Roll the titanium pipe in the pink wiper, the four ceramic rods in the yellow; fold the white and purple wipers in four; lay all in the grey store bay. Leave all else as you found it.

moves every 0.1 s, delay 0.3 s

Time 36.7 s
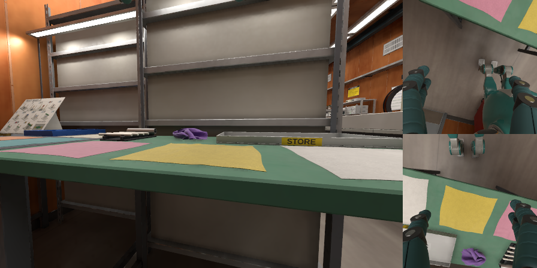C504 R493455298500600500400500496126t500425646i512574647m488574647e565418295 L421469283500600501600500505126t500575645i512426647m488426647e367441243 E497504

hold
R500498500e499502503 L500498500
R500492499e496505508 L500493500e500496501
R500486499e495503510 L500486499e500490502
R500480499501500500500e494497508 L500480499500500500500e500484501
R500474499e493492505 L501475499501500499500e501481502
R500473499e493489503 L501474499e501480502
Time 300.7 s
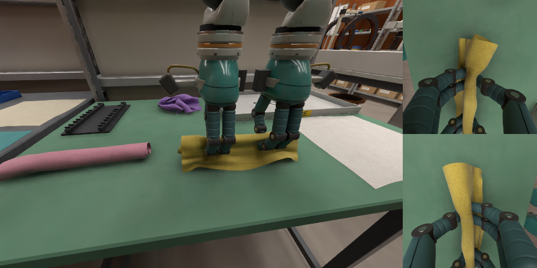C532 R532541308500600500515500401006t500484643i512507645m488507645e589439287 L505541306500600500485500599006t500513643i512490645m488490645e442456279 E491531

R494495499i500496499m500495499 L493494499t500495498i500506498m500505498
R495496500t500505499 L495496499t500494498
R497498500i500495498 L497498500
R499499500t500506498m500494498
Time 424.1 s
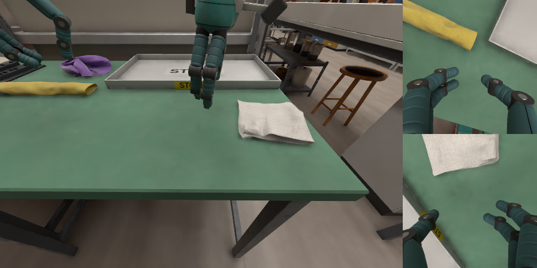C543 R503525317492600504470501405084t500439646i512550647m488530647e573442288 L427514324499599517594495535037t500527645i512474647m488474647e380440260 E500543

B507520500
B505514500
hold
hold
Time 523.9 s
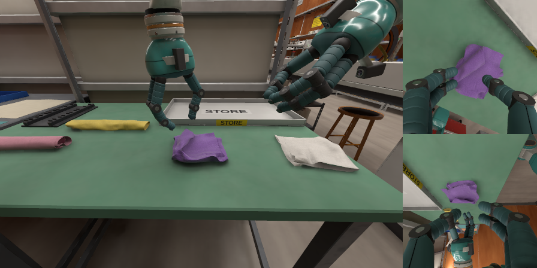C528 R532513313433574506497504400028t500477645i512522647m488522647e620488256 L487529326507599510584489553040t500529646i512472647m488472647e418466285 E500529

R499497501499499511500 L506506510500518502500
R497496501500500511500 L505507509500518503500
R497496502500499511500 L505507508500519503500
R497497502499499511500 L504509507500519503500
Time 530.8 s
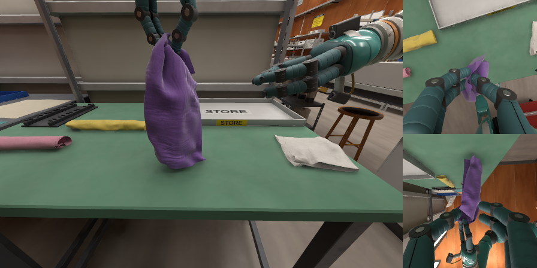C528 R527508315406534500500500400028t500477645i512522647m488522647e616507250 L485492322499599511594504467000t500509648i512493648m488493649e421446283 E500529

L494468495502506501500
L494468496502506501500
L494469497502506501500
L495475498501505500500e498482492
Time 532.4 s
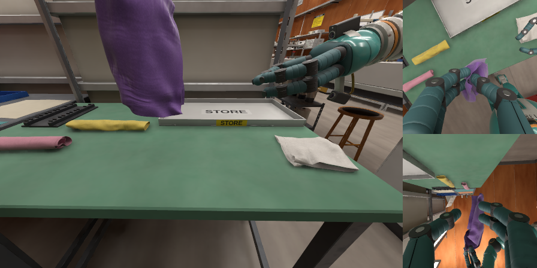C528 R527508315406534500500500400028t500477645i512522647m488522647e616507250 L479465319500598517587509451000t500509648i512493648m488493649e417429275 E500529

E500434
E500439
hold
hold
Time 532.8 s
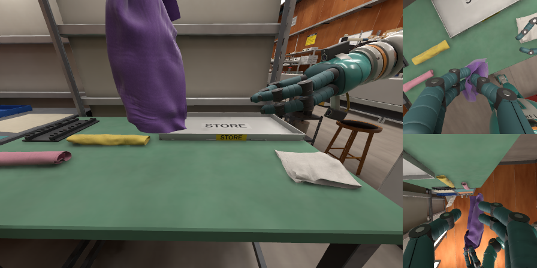C523 R527510315406534500500500400028t500477645i512522647m488522647e616509250 L479467318500598517587509451000t500509648i512493648m488493649e417431275 E500522

hold
hold
hold
hold
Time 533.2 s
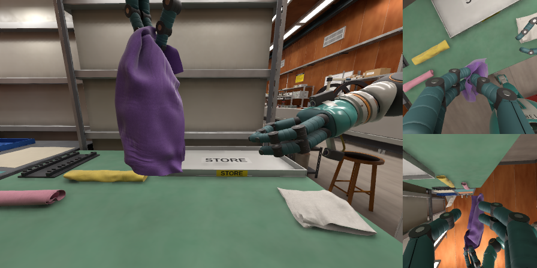C512 R528512314406534501499500400028t500477645i512522647m488522647e617510249 L481469318500598517586509450000t500509648i512493648m488493649e418433276 E500512

hold
hold
hold
hold
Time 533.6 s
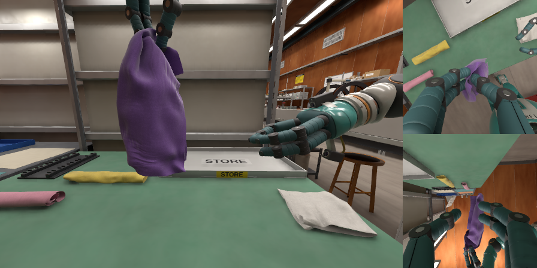C512 R528512314406534501499500400028t500477645i512522647m488522647e617511249 L481469318500598517586509450000t500509648i512493648m488493649e418433276 E500512

hold
hold
hold
R499500500t500501500i500499500m500499500
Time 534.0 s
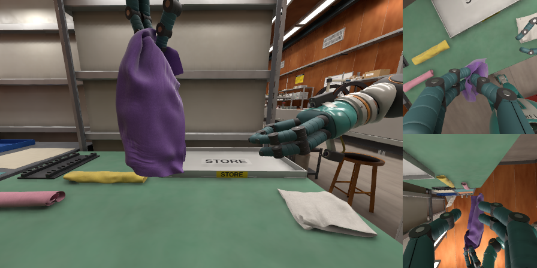C512 R528512314406534501499500400028t500477645i512522647m488522647e617511249 L481469318500598517586509450000t500509648i512493648m488493649e418433276 E500512

R493502501500498502500t500502500i500498500m500498500
R486504501499496504500t500509497i500493498m500493498
R479506502499494506500t500503499i500498499m500498499e482510513
R474506503499492508500t500509497i500493498m500493498e476512516
R471507504499491509500t500500501i500499500m500499500e471514516
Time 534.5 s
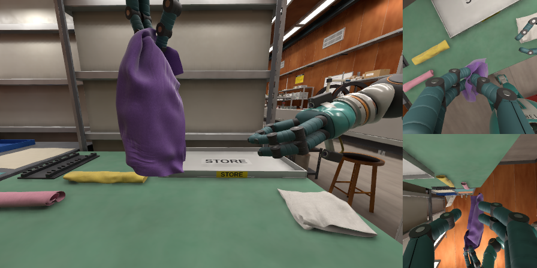C512 R527512314406533500500500400027t500478645i512521647m488521647e616511249 L481469318500598517586509450000t500509648i512493648m488493649e418433276 E500512

R471507504499492509500t500505499i500496499m500496499e469513516
R471508503499492508500t500495503i500503502m500503502e469511515
R472508502499492508500t500495502e469509514
R478506502499494507500
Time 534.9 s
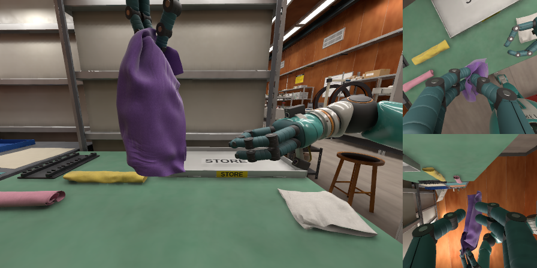C512 R517514315403522489511499401013t500485643i512516645m488516645e606516256 L481469318500598517586509450000t500509648i512493648m488493649e418433276 E500512

R485503502500496504500
R493502501500498502500i500501500m500501500 L500500500
hold
hold
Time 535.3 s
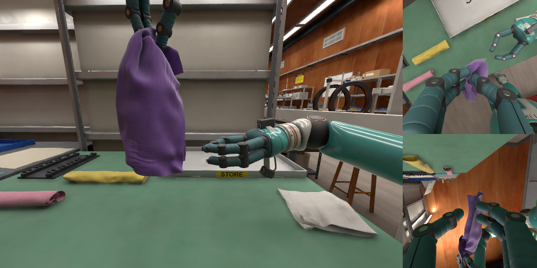C512 R505517316403510477523500403020t500481646i512518647m488518647e593520261 L480469318500598517586509450000t500509648i512493648m488493649e418433276 E500512

hold
R500500500
R498501500
R494501500
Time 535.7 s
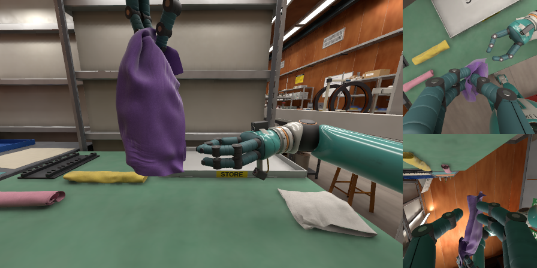C512 R503518316403508476524500403022t500480646i512519647m488519647e590521263 L480469318500598517586509450000t500509648i512493648m488493649e418433276 E500512

R489501500
R485502500
R483502499
R483501498
R486500497
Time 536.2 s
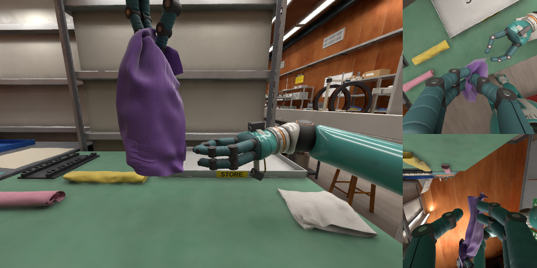C512 R501518316403508476524500403022t500480646i512519647m488519647e589521263 L480469318500598517586509450000t500509648i512493648m488493649e418433276 E500512

R489500497
R493500498
hold
hold
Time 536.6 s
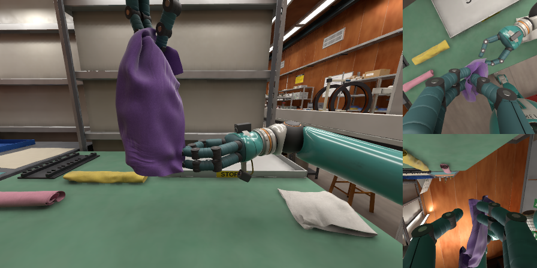C512 R493518316403508476525500403022t500480646i512519647m488519647e585523264 L480469318500598517586509450000t500509648i512493648m488493649e418433276 E500512

hold
hold
R502500500 L500500501500503500500
R503500500 L501500502500506500500
R504500500 L501500503500509500500
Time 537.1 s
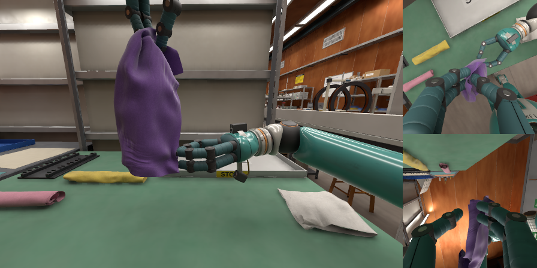C512 R492518315403508476524500403022t500480646i512519647m488519647e584523264 L480469318500598517586509450000t500509648i512493648m488493649e418433276 E500512

R505500501 L502500503500511500500
R506500501 L502500503500512500500
R506500501 L502500503500512500500
R506500501e505497500 L501501504500512500500
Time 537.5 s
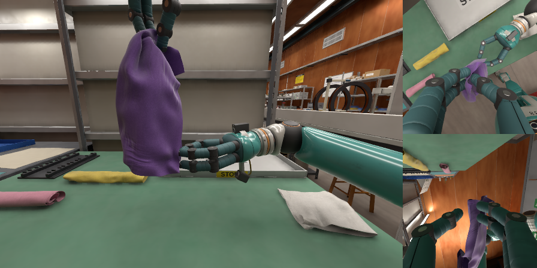C512 R493518315403508476524500403022t500480646i512519647m488519647e585523264 L481469319502598517581509442000t500509648i512493648m488493649e418434276 E500512

R506500501 L501501504500512499500
R505500500 L502500504500512499500
R505500500 L502500503500512500500
R506500500 L502500503500511500500
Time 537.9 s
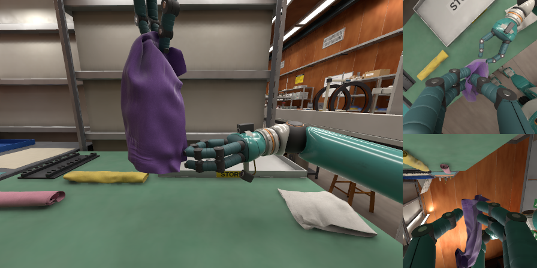C512 R496518316403508476524500403022t500480646i512519647m488519647e587522263 L482469321505598517567509426000t500509648i512493648m488493649e418436277 E500512

R506500501 L502500504500511500500
R505500501 L502500504500512500500
R505499501 L502500503500512500500
R504500500 L501500503500509500500
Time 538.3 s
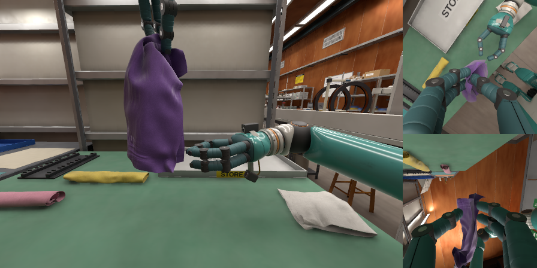C512 R498519316403508476524500403022t500480646i512519647m488519647e588522263 L483469322508598516555509417000t500509648i512493648m488493648e419437277 E500512

R503500500 L501500502500506500500
hold
hold
hold
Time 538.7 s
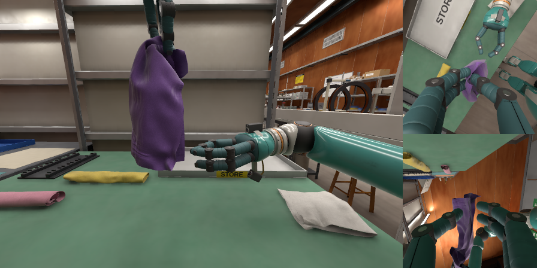C512 R500519316403508476524500403022t500480646i512519647m488519647e589522263 L483469324510599514542509410000t500509648i512494648m488493648e420438278 E500512

R496501500
R493501501
R489501501
R486500500
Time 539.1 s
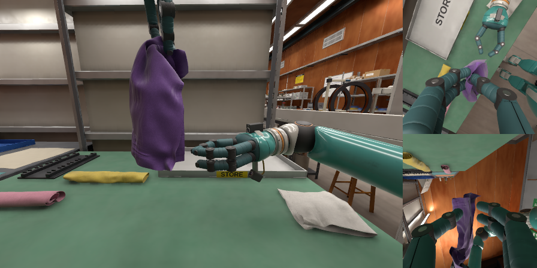C512 R500518316403508476524500403022t500480646i512519647m488519647e589522262 L484469324510599514540509409000t500509648i512494648m488493648e420438278 E500512

R485500499
R486500497
R489500497
R493500497
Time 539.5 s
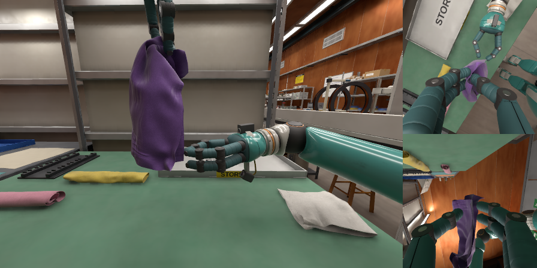C512 R495519316403508476524500403022t500480646i512519647m488519647e586522264 L483469324510599514541509409000t500509648i512494648m488493648e420438278 E500512

hold
hold
hold
R500500500
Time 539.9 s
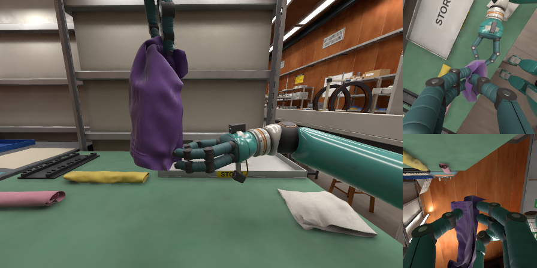C512 R491519315403508476524500403022t500480646i512519647m488519647e584523264 L483469324510599514541509409000t500509648i512494648m488493648e420438278 E500512

hold
hold
hold
Rt500501500i500499500m500499500
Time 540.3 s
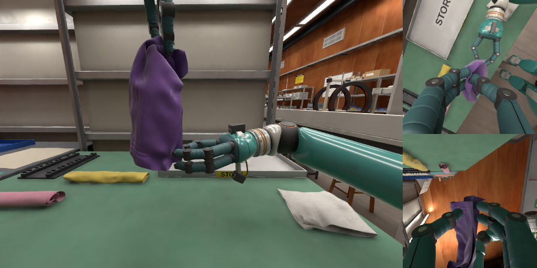C512 R491519315403508476524500403022t500480646i512519647m488519647e584523264 L483469324510599514541509409000t500509648i512494648m488493648e420438278 E500512

R499500499t500505500i500495500m500495500
R498500499
R498500498t500505500i500495500m500494500e502498501
R498500498t500505500i500494500m500494500
Rt500505500i500494500m500494500
Rt500505500i500494500m500494500
Rt500505500i500494500m500494500
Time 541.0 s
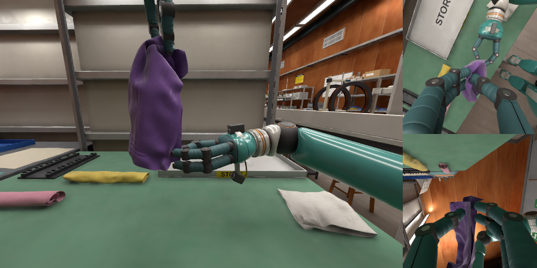C512 R490519314403508476524500403013t500485646i512515647m488514647e584523264 L483469324510599514541509409000t500509648i512494648m488493648e420438278 E500512

Rt500505500i500494500m500494500
Rt500505500i500494500m500494500
Rt500505500i500494500m500494500
Rt500506499i500495499m500495499
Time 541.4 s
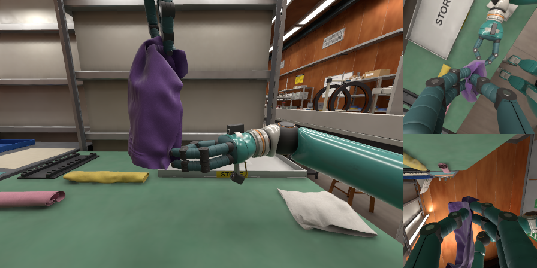C512 R490519314403508476524500403000t500491646i512508647m488508647e584523264 L483469324510599514541509409000t500509648i512494648m488493648e420438278 E500512

Rt500506497i500494497m500494497
Rt500511495i500491496m500491496
Rt500513494i500489495m500488495
Rt500513494m500489495
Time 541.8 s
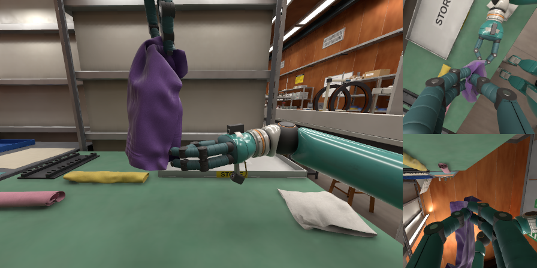C512 R490519314403508476524500403000t500493647i512504648m488504648e584523264 L483469324510599514541509409000t500509648i512494648m488493648e420438278 E500512

hold
hold
hold
hold
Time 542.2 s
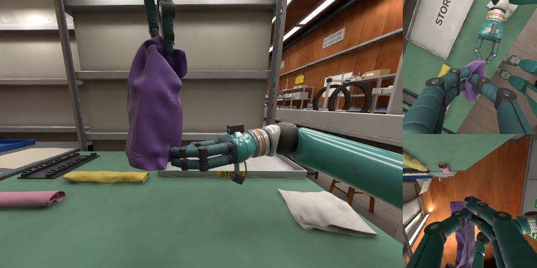C512 R490519314403508476524500403000t500494646i512502647m488503648e584523264 L483469324510599514541509409000t500509648i512494648m488493648e420438278 E500512

R506498501500501498500 L499500500500501499500
R513496501501502496500 L498501500500501498500
R521493501502503494500 L497501499501502497500
R525490501503504492500 L497502498501502497500
R526487501503505492500 L496502498501502496500
R525486501503505492500 L496502499501502496500
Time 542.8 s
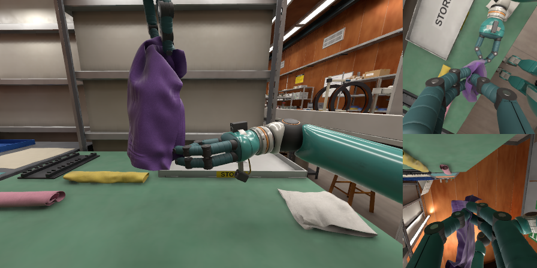C512 R493518314403511477523500403000t500494646i512502647m488503648e587522263 L483469324511598514540508409000t500509648i512494648m488493648e419438278 E500512

R523484501502505491500e526480498 L496502499501502496500
R521481502502505491500e525477499 L496502499501502497500
R520480502503504492500e522477499 L496502499501502496500
R519479501503504492500 L497502499501502496500
